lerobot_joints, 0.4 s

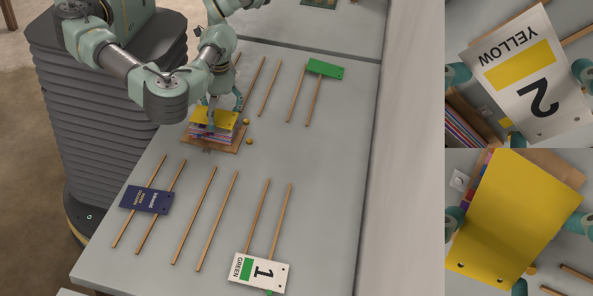R joints 87 34 -92 124 -128 106 146, 392 -114 77, 0 1 -100, -3 100 1, 96, tips 0 -62 146, 46 28 147, -45 27 147. L joints 77 19 -79 128 -143 130 151, 340 38 91, 0 0 -100, -1 100 0, 99, tips 0 61 146, 48 -28 146, -48 -28 147. Torso joints 270. Base. Camera 717 -1149 968, -21 69 -69, 95 30 2
{"right_j1.pos": 86.9, "right_j2.pos": 33.7, "right_j3.pos": -92.3, "right_j4.pos": 124.3, "right_j5.pos": -128.4, "right_j6.pos": 106.1, "right_j7.pos": 145.6, "right_grip.pos": 67, "right_thumb_x.pos": 0.0, "right_thumb_y.pos": -61.8, "right_thumb_z.pos": 146.0, "right_index_x.pos": 45.5, "right_index_y.pos": 27.7, "right_index_z.pos": 146.6, "right_middle_x.pos": -44.9, "right_middle_y.pos": 26.9, "right_middle_z.pos": 146.5, "left_j1.pos": 76.9, "left_j2.pos": 18.6, "left_j3.pos": -78.9, "left_j4.pos": 127.8, "left_j5.pos": -142.8, "left_j6.pos": 129.7, "left_j7.pos": 151.0, "left_grip.pos": 69, "left_thumb_x.pos": 0.0, "left_thumb_y.pos": 61.3, "left_thumb_z.pos": 146.2, "left_index_x.pos": 47.5, "left_index_y.pos": -28.5, "left_index_z.pos": 146.4, "left_middle_x.pos": -47.5, "left_middle_y.pos": -28.0, "left_middle_z.pos": 146.5, "t1.pos": 270.1, "forward.pos": 0.0, "left.pos": 0.0, "turn_left.pos": 0.0}

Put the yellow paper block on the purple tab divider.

{"right_j1.pos": 85.7, "right_j2.pos": 33.7, "right_j3.pos": -92.9, "right_j4.pos": 124.1, "right_j5.pos": -129.6, "right_j6.pos": 105.4, "right_j7.pos": 145.9, "right_grip.pos": 66, "right_thumb_x.pos": 0.0, "right_thumb_y.pos": -58.5, "right_thumb_z.pos": 146.3, "right_index_x.pos": 45.8, "right_index_y.pos": 25.6, "right_index_z.pos": 146.7, "right_middle_x.pos": -45.4, "right_middle_y.pos": 25.0, "right_middle_z.pos": 146.6, "left_j1.pos": 76.9, "left_j2.pos": 18.6, "left_j3.pos": -78.9, "left_j4.pos": 127.8, "left_j5.pos": -142.8, "left_j6.pos": 129.8, "left_j7.pos": 151.0, "left_grip.pos": 68, "left_thumb_x.pos": 0.0, "left_thumb_y.pos": 59.1, "left_thumb_z.pos": 146.3, "left_index_x.pos": 47.6, "left_index_y.pos": -27.0, "left_index_z.pos": 146.6, "left_middle_x.pos": -47.6, "left_middle_y.pos": -26.7, "left_middle_z.pos": 146.6, "t1.pos": 270.1, "forward.pos": 0.0, "left.pos": 0.1, "turn_left.pos": 0.0}
